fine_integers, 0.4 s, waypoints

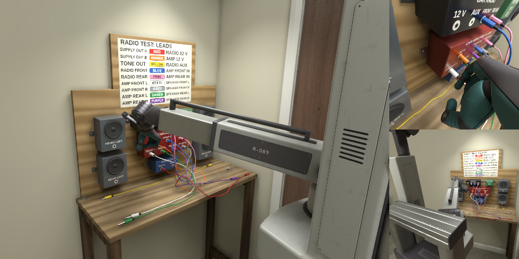R 753 284 1061, 23 23 -95, 56 -83 -7, 6, tips 17 30 104, 18 66 105, 6 36 87, -8 31 78, -18 32 70. Base. Camera -273 644 1419, 83 -50 -24, -51 -86 2
75275,28362,106058,-28268,-8514,-4359,594,1748,2987,10403,1776,6568,10518,639,3593,8654,-841,3125,7827,-1790,3228,6996,0,0,0

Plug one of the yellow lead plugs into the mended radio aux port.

76561,32420,90332,-25777,-12700,-2142,516,1756,3055,10407,1744,6476,10515,607,3583,8657,-844,3087,7743,-1774,3250,7062,21,5,-1
